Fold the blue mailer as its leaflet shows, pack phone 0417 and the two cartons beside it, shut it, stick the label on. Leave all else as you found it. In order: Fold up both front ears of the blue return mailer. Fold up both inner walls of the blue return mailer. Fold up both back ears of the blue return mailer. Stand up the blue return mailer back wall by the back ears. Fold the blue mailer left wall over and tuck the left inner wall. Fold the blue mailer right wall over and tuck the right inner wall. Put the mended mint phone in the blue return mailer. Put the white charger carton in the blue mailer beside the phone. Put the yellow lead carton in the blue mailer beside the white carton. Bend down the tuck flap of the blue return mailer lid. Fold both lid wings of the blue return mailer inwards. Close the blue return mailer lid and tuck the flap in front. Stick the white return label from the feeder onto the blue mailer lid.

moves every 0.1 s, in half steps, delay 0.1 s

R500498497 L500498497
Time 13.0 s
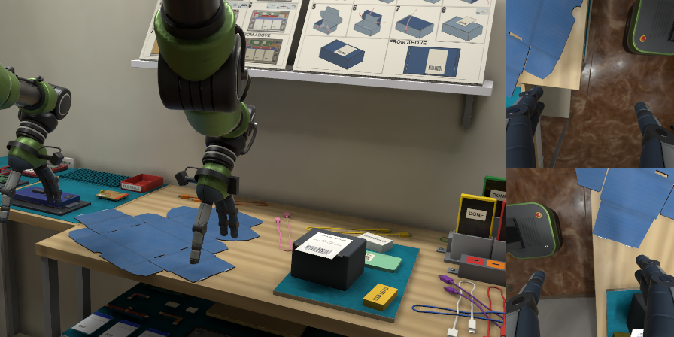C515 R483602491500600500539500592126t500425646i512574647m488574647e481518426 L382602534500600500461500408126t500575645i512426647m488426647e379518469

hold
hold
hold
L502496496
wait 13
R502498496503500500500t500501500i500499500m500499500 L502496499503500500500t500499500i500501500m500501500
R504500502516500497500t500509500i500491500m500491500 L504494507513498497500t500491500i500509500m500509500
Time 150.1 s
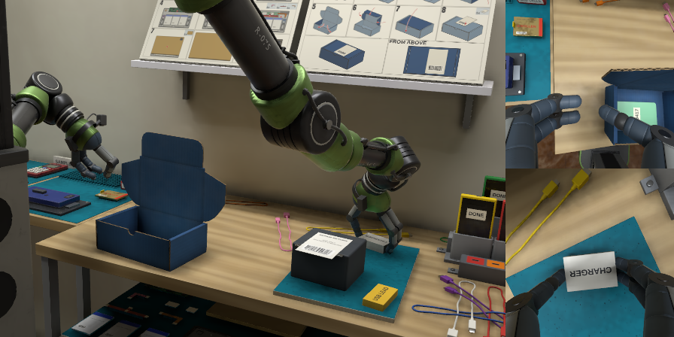C515 R575619549520596519571499430066t500460645i512542646m488544646e518538468 L414592564530590531583491445022t500520630i512481630m488481631e381563472

R484426487
R466420474500498500500
R440430458
R415446443500496500500
R397458434500494500500
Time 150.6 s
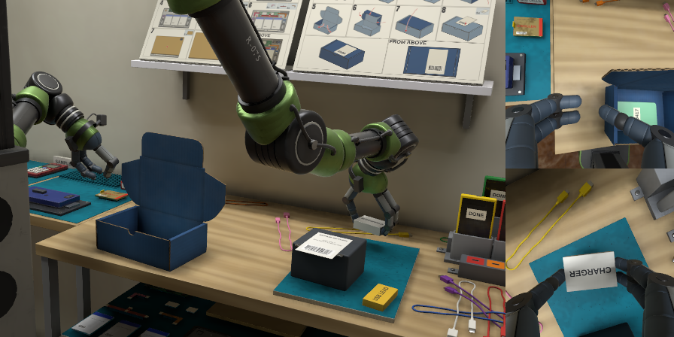C515 R570606545519596520572500430065t500460645i512541646m488543646e511547461 L414592564530590531583491445022t500520630i512481630m488481631e381563472

R388466429500494500500
R384470427498492501500
R382476426498492501500
R382482426498492501500
R382488426500492500500
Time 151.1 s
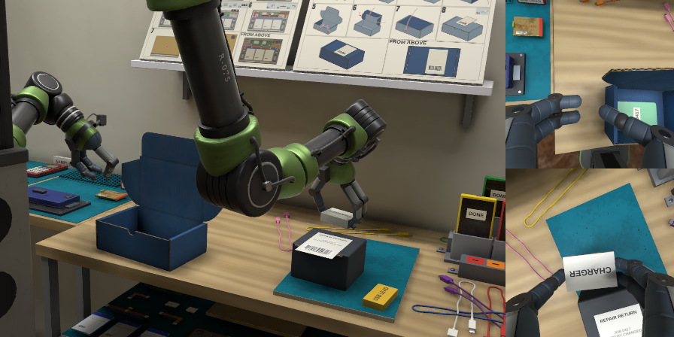C515 R550600533519596520574499433065t500460645i512541646m488543646e492559445 L414592564530590531583491445022t500520630i512481630m488481631e381563472

R381494427500490500500
R381496427501490502500
R381498427500490503500
R382498429500490503500
R382500431498490501500
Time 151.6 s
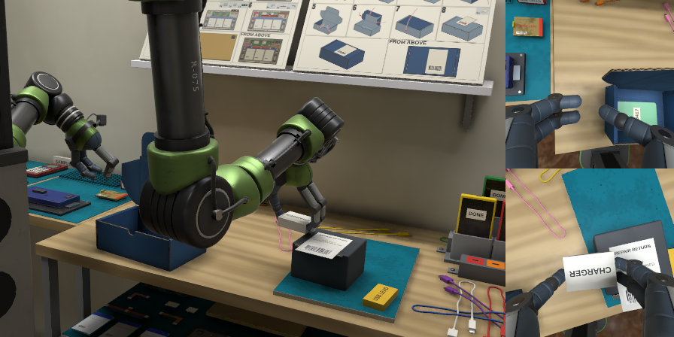C515 R522598516517596522579500439065t500460645i512541646m488543646e475564427 L414592564530590531583491445022t500520630i512481630m488481631e381563472

R385500444498492501500
R389502462500492500500
R393502487
R395504511500494500500
R397504532
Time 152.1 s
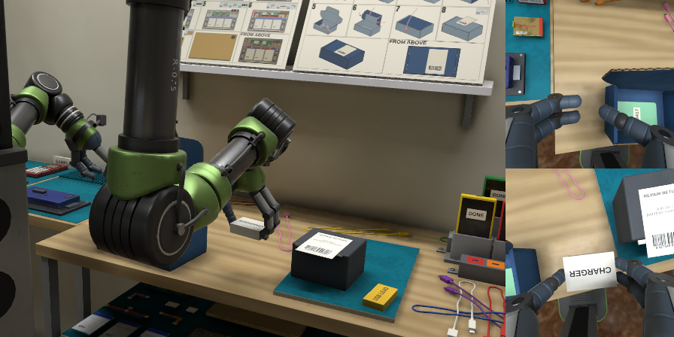C515 R498598506516596522582499443065t500460645i512541646m488543646e465563409 L413592564530590531583491445022t500520630i512481630m488481631e381563473

R400504548
R402504557501498502500
R403504559501496502500
R403504559
R402504560501496502500
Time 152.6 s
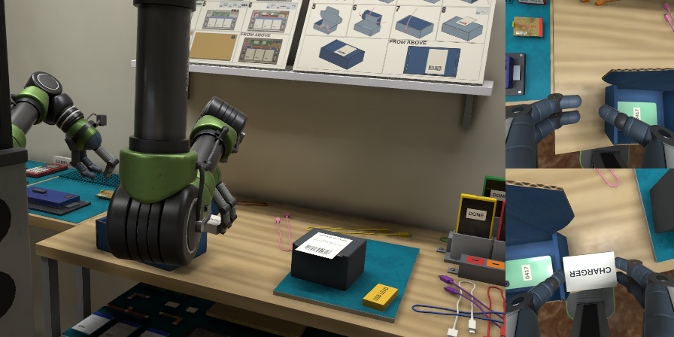C515 R477599516516596522584499445065t500460645i512541646m488543646e470563410 L414592564530590531583491445022t500520630i512481630m488481631e381563473

R402504560
R402506560
R402506560501498502500
R402504560501496502500
R420502547
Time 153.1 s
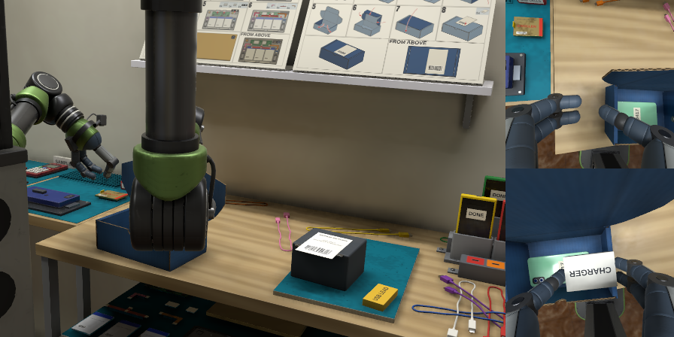C515 R457600529515596523585499447065t500460645i512541646m488543646e472564423 L413592564530590531583491445022t500520630i512481630m488481631e381563473

R450500528
hold
hold
hold
R500498497
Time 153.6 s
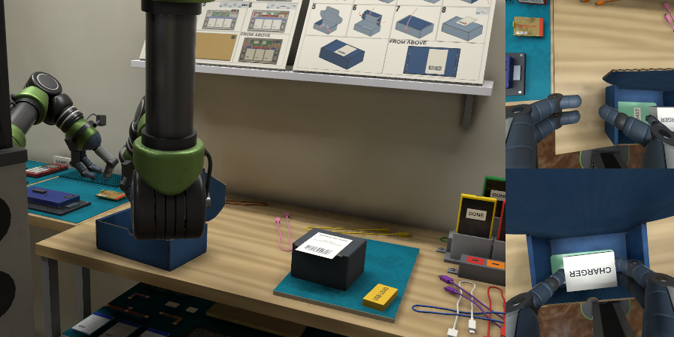C515 R446601536515596523585500448065t500460645i512541646m488543646e470564430 L413592564530590531583491445022t500520630i512481630m488481631e381563473

hold
hold
hold
R503498497
hold
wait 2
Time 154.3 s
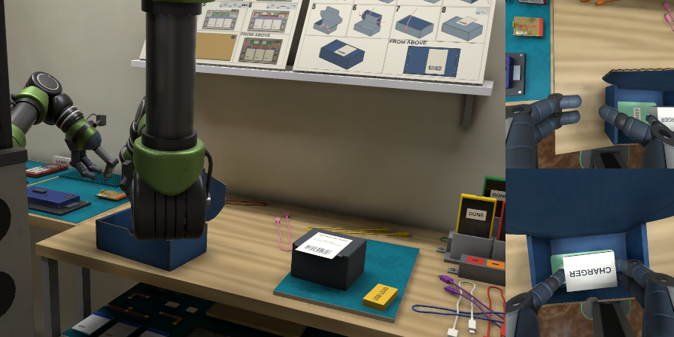C515 R446601536514596523585500448065t500460645i512541646m488543646e470564430 L413592564530590531583491445022t500520630i512481630m488481631e381563473

hold
R500522497
R500546497
R499566496
R499568496
R499564496
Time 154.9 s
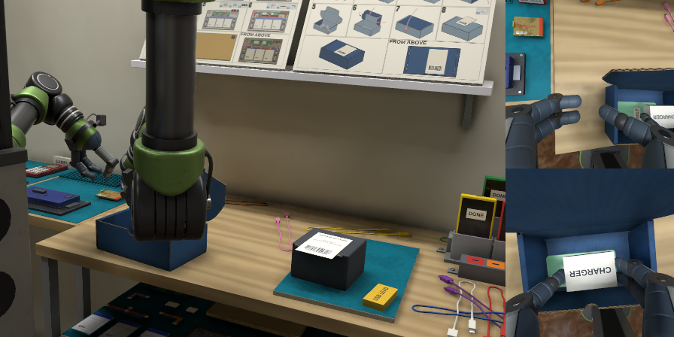C515 R447607536514596523585500448065t500460645i512541646m488543646e470564429 L413592564530590531583491445022t500520630i512481630m488481631e381563473

R500556497
R500544497
R500530497
R500516497
hold
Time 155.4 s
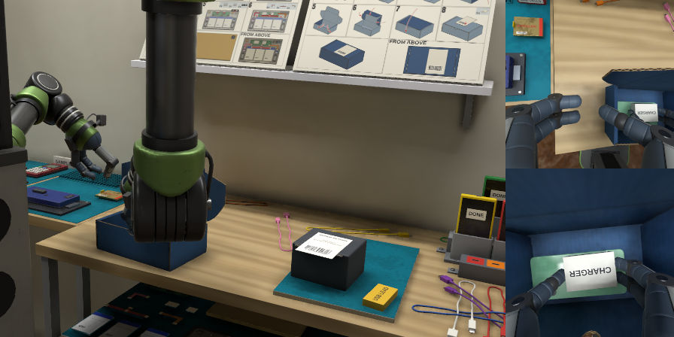C515 R447618535514596523585500448065t500460645i512541646m488543646e470564428 L413592564530590531583491445022t500520630i512481630m488481631e381563473

R500504497
hold
hold
Rt500504500i500494500m500499500
Rt500501500i500500501m500500501
Rt500498500i500501500m500502500
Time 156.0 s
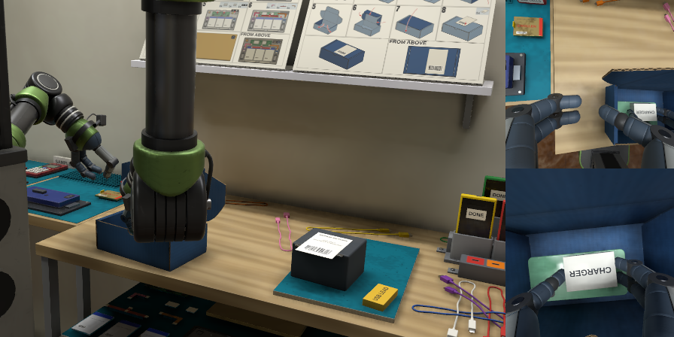C515 R447619535515596523585499448065t500460645i512541646m488543646e470564429 L413592564530590531583491445022t500520630i512481630m488481631e381563473

Rt500497500i500503500m500503500
Rt500496500i500503500m500505500
Rt500491500i500507500m500509501
Rt500484500i500515500m500520501
Rt500478500i500522500m500529499
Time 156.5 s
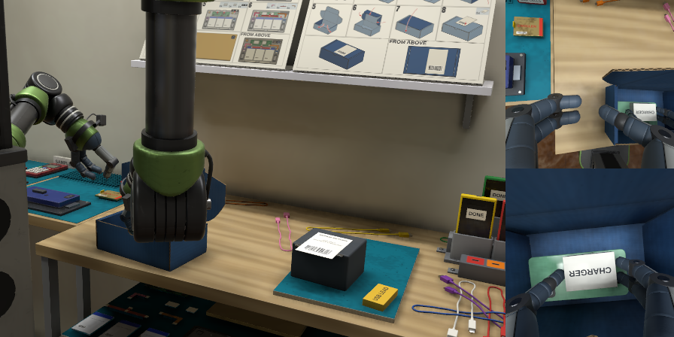C515 R447619536515596523585499448074t500454645i512546647m488545646e470564429 L413592564530590531583491445022t500520630i512481630m488481631e381563473

Rt500481500i500519500m500532497
Rm500518498
Rm500500501
Rm500491502
R499496498
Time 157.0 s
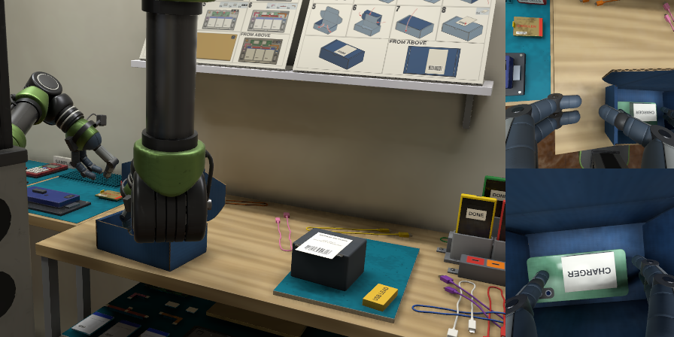C515 R447620535514596523585500448125t500431645i512569647m488577645e470564428 L414592564530590531583491445022t500520630i512481630m488481631e381563473

R499490498
R499472498
R500442497
R500416497
R500402497
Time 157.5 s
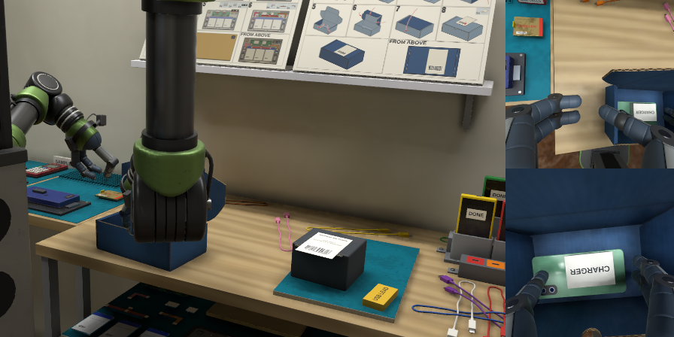C515 R447617535514596523585500448121t500430645i512569647m488569646e470564428 L413592564530590531583491445022t500520630i512481630m488481631e381563473

R500416497
R502448499
hold
hold
R499498498
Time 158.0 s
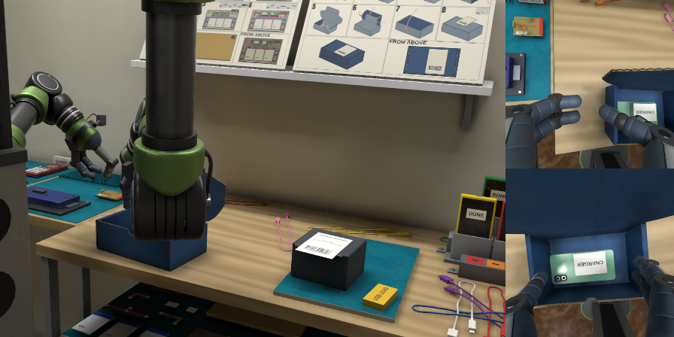C515 R447601535514596523585500448121t500430645i512569647m488569646e470564430 L413592564530590531583491445022t500520630i512481630m488481631e381563473

R499498498
hold
R503498497 L503498497
R506498498 L506498498 B498502499
R512498498 L510498497 B497504499
R515498496 L515498496 B496506500
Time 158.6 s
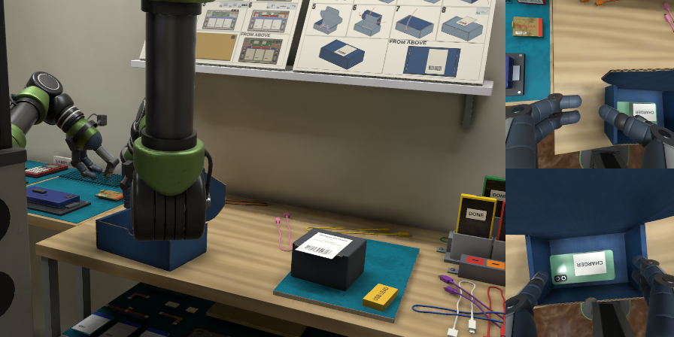C515 R447601535514596523585500448121t500430645i512569647m488569646e470564430 L414592564530590531583491445022t500520630i512481630m488481631e380563473

R517500496 L517500496 B496508500
R523500497 L524500498 B495509500
R527500498 L529500497 B494510500
R533500496 L533498496 B493511500
R535500495 L535498495 B492513500
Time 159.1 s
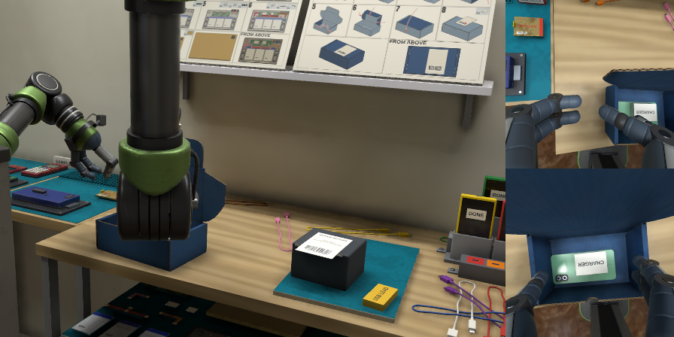C515 R446601536514596523585500448121t500430645i512569647m488569646e465564429 L413592564530590531583491445022t500520630i512481630m488481631e375563473

R537498495 L537498495 B492513500
R537498495 L537498495 B492514500
R542498497 L540498495 B492514500
R542500497 L542498497 B491514500
R542500497 L542500497 B491514500
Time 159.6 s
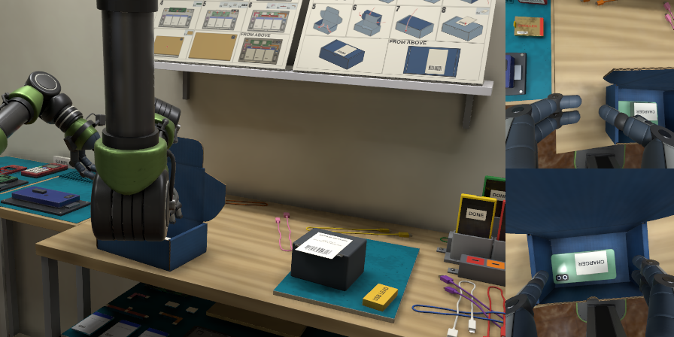C515 R446601536514596523585500448121t500430645i512569647m488569646e458564429 L413592564530590531583491445022t500520630i512481630m488481631e365563474

R542498494 L540498495 B491514500
R539498494 L539498494 B492513500
R537498495 L537498495 B493512500
R536500496 L536500496 B493511499
R532500497 L533500496 B494510499
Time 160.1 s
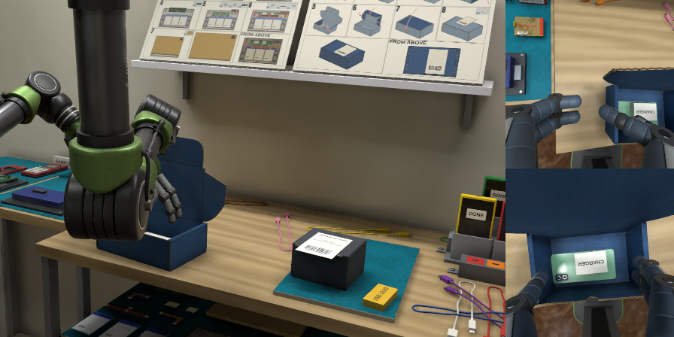C515 R446601535514596523585500448121t500430645i512569647m488569646e450564428 L413592564530590531583491445022t500520630i512481630m488481631e356564477

R529498497 L527498496 B494509500
R523498497 L523498494 B495508501
R520498496 L520498496 B496507500
R515498496 L515498496 B498505500
R510500497 L512498498 B498503500
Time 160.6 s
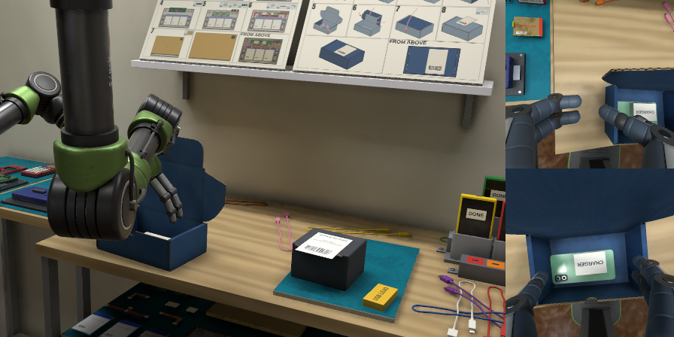C515 R447601535514596523585500448121t500430645i512569647m488569646e445564429 L414592564530590531583491445022t500520630i512481630m488481631e350564479

hold
R503498497
hold
hold
hold
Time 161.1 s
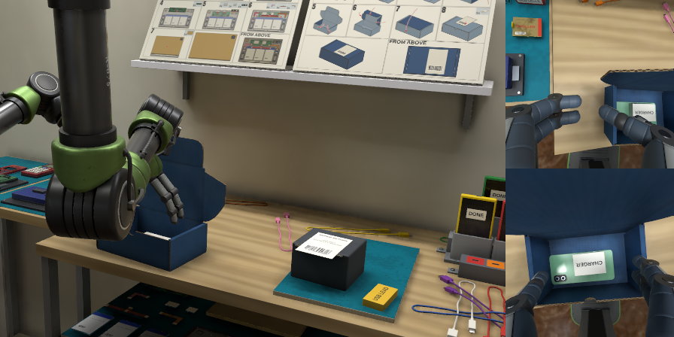C515 R447601535514596523585500448121t500430645i512569647m488569646e444564429 L414592564530590531583491445022t500520630i512481630m488481631e350564479

hold
R535494474497508503500
R573488448495516504500
R603484426492524506500
R610484420492526506500
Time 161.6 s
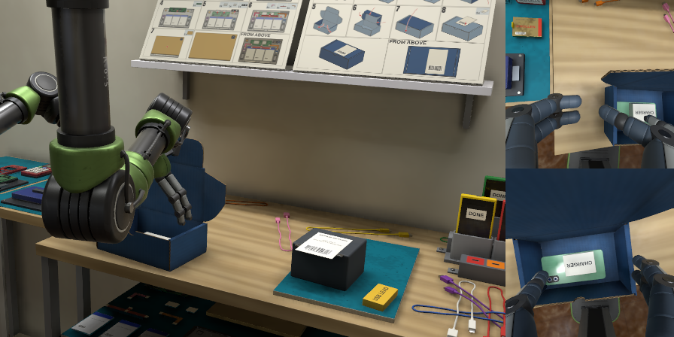C515 R454600531514597521582500443121t500430645i512569647m488569646e444564427 L414592564530590531583491445022t500520630i512481630m488481631e350564479

R613484423492530506500
R613488426491534505500
R615488432493540504500
R619492437494548502500
R622494441497558503500
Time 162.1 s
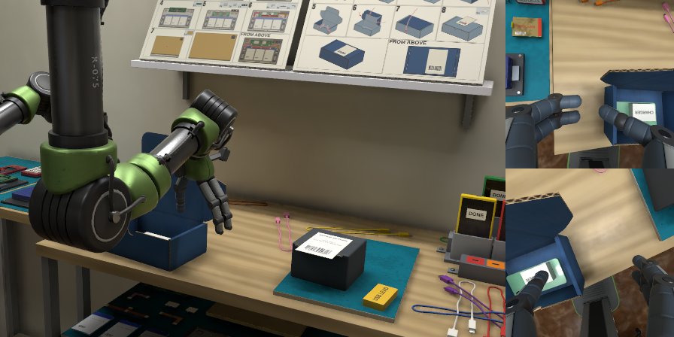C515 R476597516513598513569501428121t500430645i512569647m488569646e442564422 L414592564530590531583491445022t500520630i512481630m488481631e350564479

R623498446498564501500
R625498447499570498500
R626500449499572498500
R627498450499572498500
R628500452499572498500
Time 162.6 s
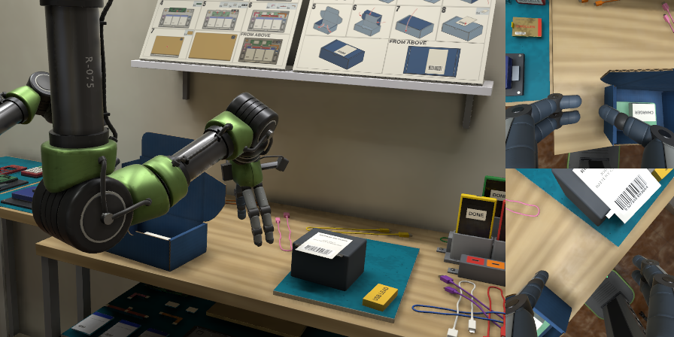C515 R504597504516599505525501403121t500430645i512569647m488569646e443564423 L414592564530590531583491445022t500520630i512481630m488481631e350564479

R627500453500568497500
R627506453500564497500
R626508451500560497500
R627514450499556498500
R626516451499550498500
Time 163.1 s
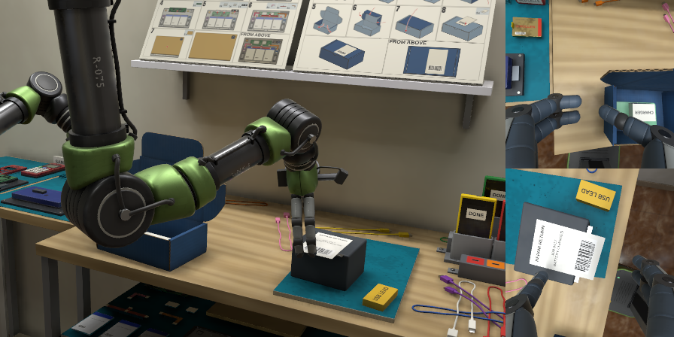C515 R531598493516599497478501402121t500430645i512569647m488569646e449564428 L414592564530590531583491445022t500520630i512481630m488481631e350564479

R627518453499546498500
R626520451499544498500
R620520454499542498500
R584514467500530497500
R544506482
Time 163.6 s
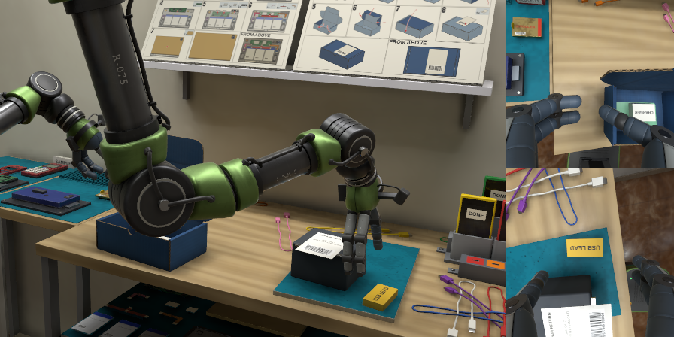C515 R557602483514599491447500415121t500430645i512569647m488569646e463562434 L414592564530590531583491445022t500520630i512481630m488481631e350564479

hold
hold
R497496500499500498500
hold
hold
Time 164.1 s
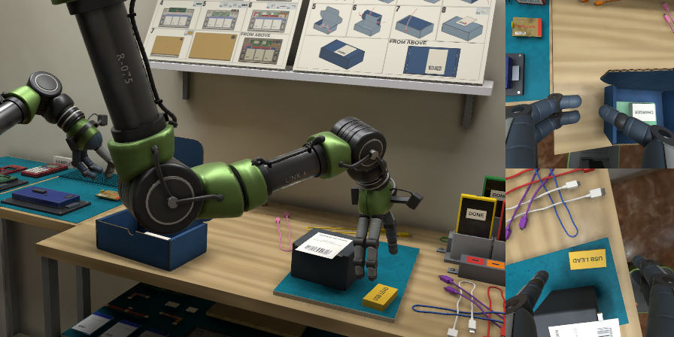C515 R561603482514599491444500417121t500430645i512569647m488569646e466561435 L414592564530590531583491445022t500520630i512481630m488481631e350564479

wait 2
R497498500
R496498501
hold
R496498501
hold
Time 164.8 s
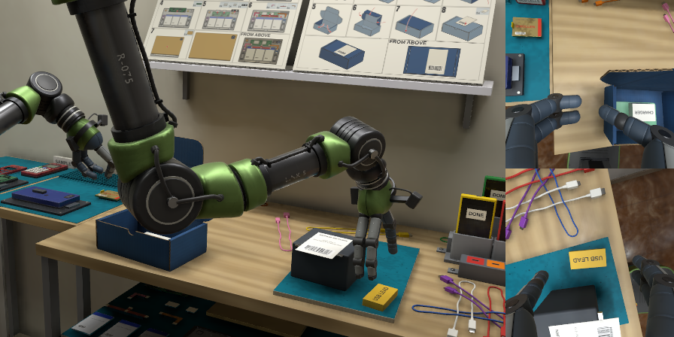C515 R561603482514598490444500417121t500430645i512569647m488569646e466561435 L414592564530590531583491445022t500520630i512481630m488481631e350564479

hold
hold
R504530499t500505500i500496500m500495500
R508558501t500512500i500489500m500487500
R510578500t500512500i500489500
R510576500t500510500i500489500m500495500
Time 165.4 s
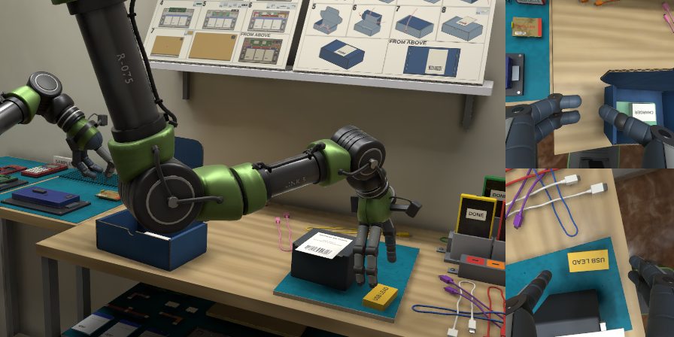C515 R561609482514598490444500417106t500438646i512562647m488561647e466561435 L414592564530590531583491445022t500520630i512481630m488481631e350564479

R507564499i500496500m500495500
R504548499t500501500i500501500m500499500
R499528498t500504500i500499500m500495500
Rt500501500i500498500m500498500
Rt500503500i500498500m500497501
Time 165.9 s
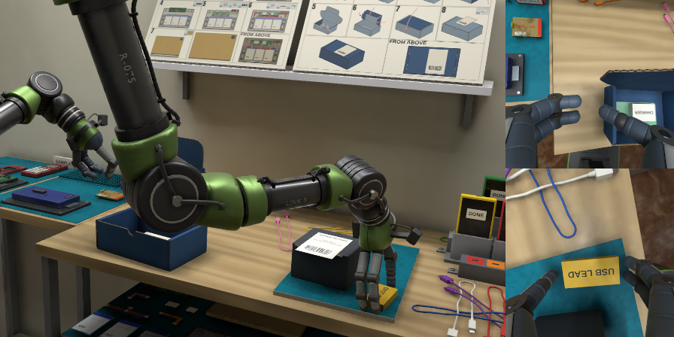C515 R563620482514598490444500417093t500446646i512556647m488556646e467560435 L414592564530590531583491445022t500520630i512481630m488481631e350564479

Rt500499500i500498500m500498501
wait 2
Rt500505500i500496500m500494500
Rt500505500
Rt500505500i500496500
Rt500505500i500496500m500493501
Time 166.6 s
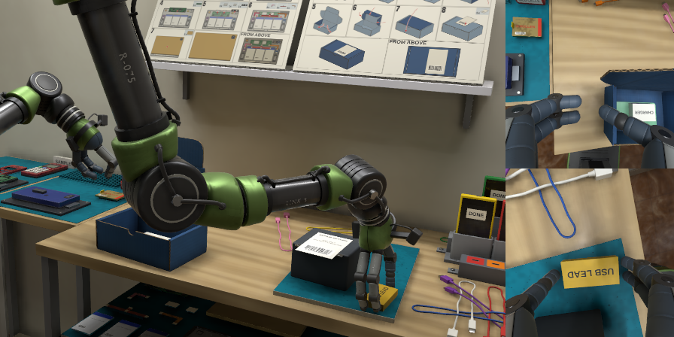C515 R563620482514598490444499417087t500449646i512552647m488555646e468560435 L414592564530590531583491445022t500520630i512481630m488481631e350564479

Rt500505500i500496500
Rt500505500i500496500
Rt500501500i500496500
Rt500499500i500501500
hold
Ri500501500m500498501
Rt500504500i500497500m500495501
Rt500508500i500494500m500492501
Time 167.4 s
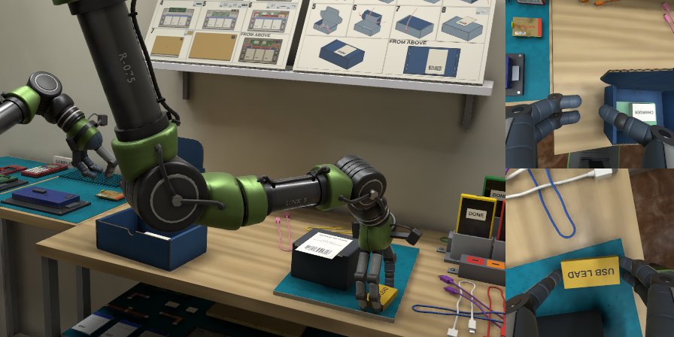C515 R563620482514598490444499417082t500453646i512549647m488555646e468560435 L414592564530590531583491445022t500520630i512481630m488481631e350564479

Rt500509500i500493500m500491501
Ri500492500m500490501
Ri500491500m500489501
hold
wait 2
R498496501
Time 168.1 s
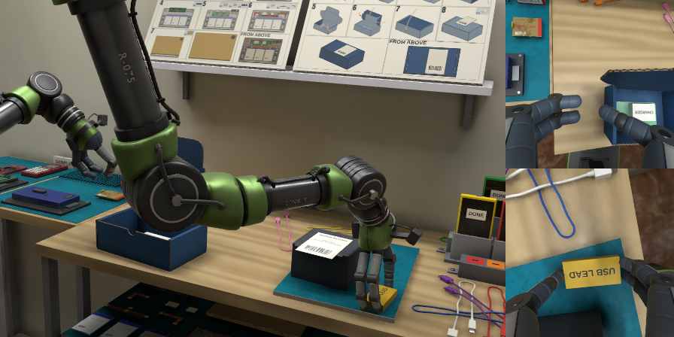C515 R563620482514598490444499417078t500456646i512549647m488554646e468560435 L414592564530590531583491445022t500520630i512481630m488481631e350564479

R498482501
R498458501
R496430501t500508499i500490500m500497500
R488412502500498500500
R479408506500496500500
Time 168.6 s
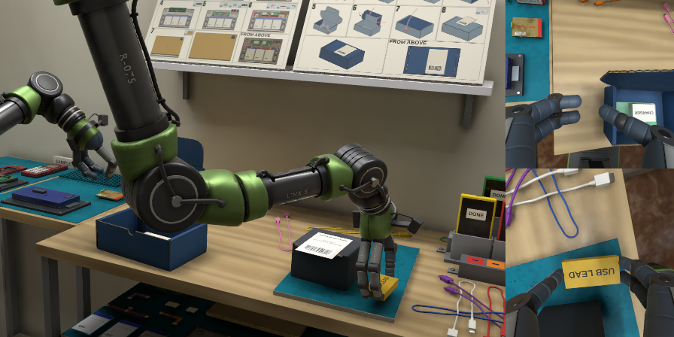C515 R563613483514598490444500417075t500456646i512548647m488549647e467561435 L414592564530590531583491445022t500520630i512481630m488481631e350564479

R462420513500490500500
R438438522500480500500
R414458531500472500500
R393474536500464500500
R379484542500458500500
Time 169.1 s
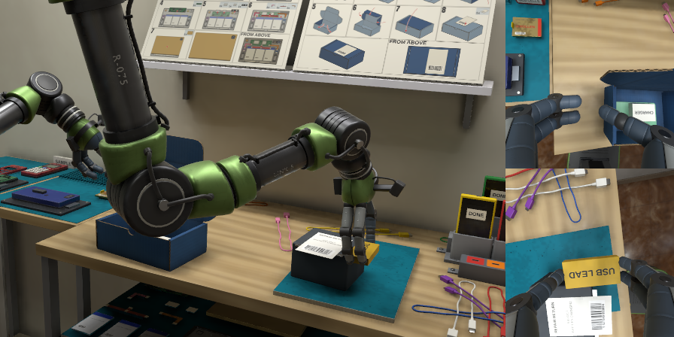C515 R552599487516598492454500411075t500457645i512548647m488549647e462562434 L414592564530590531583491445022t500520630i512481630m488481631e350564479

R373490544500454500500
R372492545501450502500
R373494544501446502500
R373494544501442502500
R373496544500438503500
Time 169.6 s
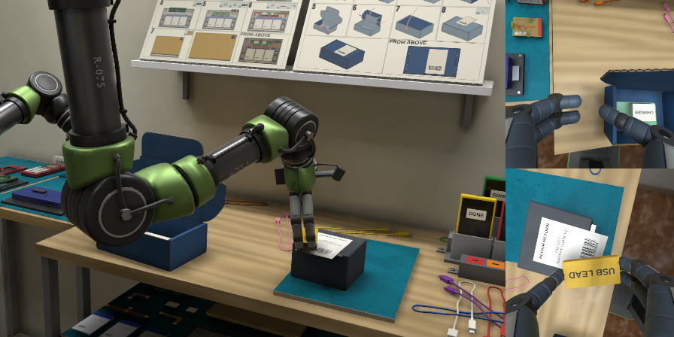C515 R525597497518598498488500401075t500457645i512548647m488549647e449564428 L414592564530590531583491445022t500520630i512481630m488481631e350564479

R373498544500434503500
R373500544501432502500
R373500544501430502500
R372500545501430502500
R375500546501432502500
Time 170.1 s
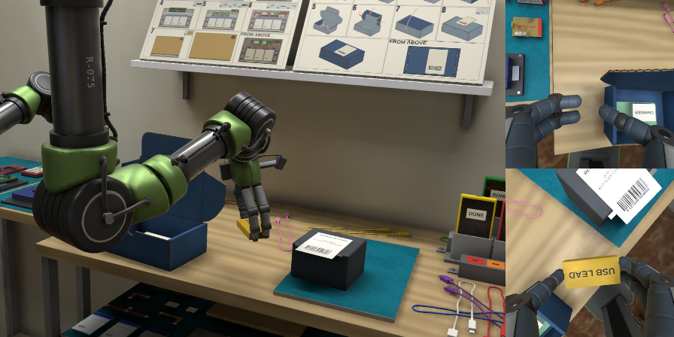C515 R499597507517598506536500407075t500457645i512548647m488549647e443564423 L414592564530590531583491445022t500520630i512481630m488481631e350564479

R377502546501436502500
R384504548501444502500
R390506552498454501500
R395510555498462501500
R399512557500470503500
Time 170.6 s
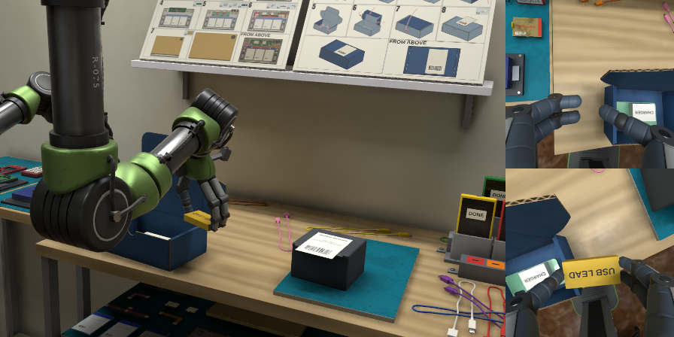C515 R474597517513598512571499429075t500457645i512548647m488549647e443564422 L414592564530590531583491445022t500520630i512481630m488481631e350564479

R403514559501476502500
R406514559501480502500
R407514560501480502500
R406512559501480502500
R423510548501482502500
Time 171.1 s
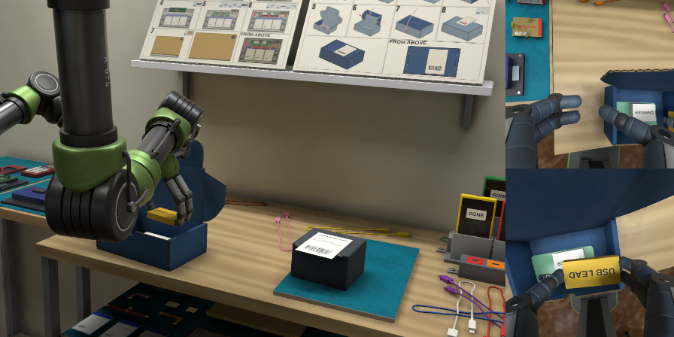C515 R454601530510598514582499443075t500457645i512548647m488549647e445564429 L414592564530590531583491445022t500520630i512481630m488481631e350564479

R450506528
hold
hold
hold
hold
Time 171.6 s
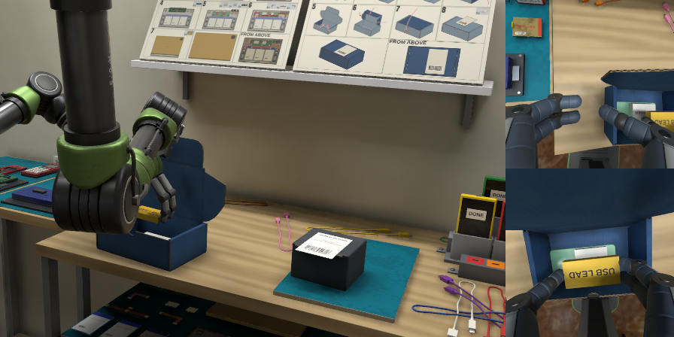C515 R446602535509598515585500448075t500457645i512548647m488549647e445564434 L414592564530590531583491445022t500520630i512481630m488481631e350564479

hold
hold
R503500497
hold
hold
hold
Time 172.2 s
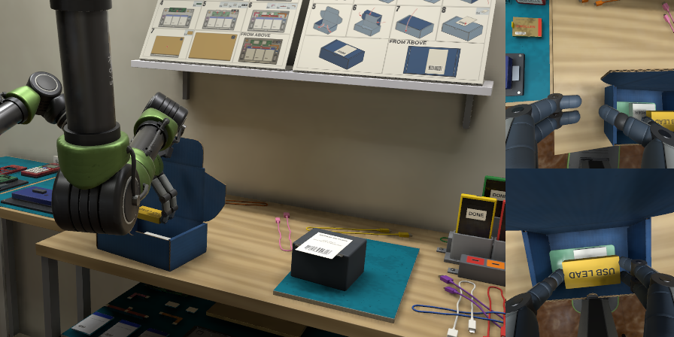C515 R446602535509598515585500448075t500457645i512548647m488549647e445564434 L414592564530590531583491445022t500520630i512481630m488481631e350564479

hold
R499524498
R499546498
R500562497
R500558497
R500546497
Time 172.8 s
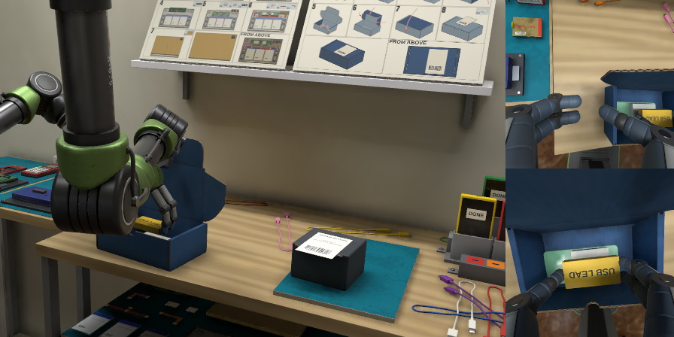C515 R446609535509599515585500448075t500457645i512548647m488549647e445564433 L414592564530590531583491445022t500520630i512481630m488481631e350564479

R499532498
R499518498
hold
hold
hold
R500502497t500504500i500495500m500499500
